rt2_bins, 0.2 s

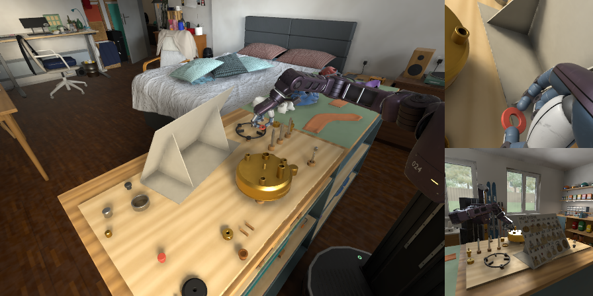R 513 -311 148, 0 0 -100, 99 16 0, 12, tips 14 21 91, 15 55 93, 5 37 56, -8 35 50, -18 34 45. Base. Camera 675 428 573, -1 -82 -58, -100 2 -1

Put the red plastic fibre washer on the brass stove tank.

0 132 173 131 128 128 167 255 128 128 128 128 128 128 128 128 128 128 128 128 128 128 128 128 128 128
